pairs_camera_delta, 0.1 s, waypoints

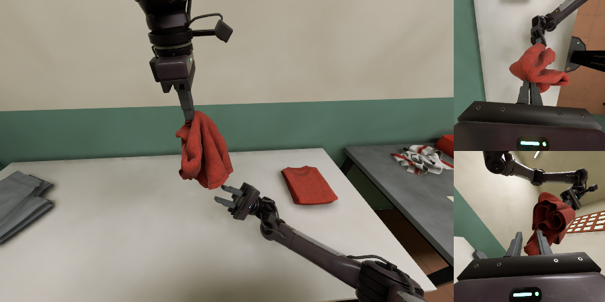R -14 129 514, -73 -39 -56, 50 -86 -4, 29. L -83 -84 380, 6 73 69, 6 68 -73, 3. Base. Head 3 39. Camera 658, 0 -77 -63

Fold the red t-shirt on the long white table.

R: position x=-8 y=-4 z=-5 rotation rx=-0.6 ry=+0.4 rz=-0.5 | L: position x=+1 y=+0 z=+0 rotation rx=+0.1 ry=+0.1 rz=+0.0 grip=-3 | base forward=+0 left=+0 turn_left=+0.0 | head pan=-0.1 tilt=+0.1
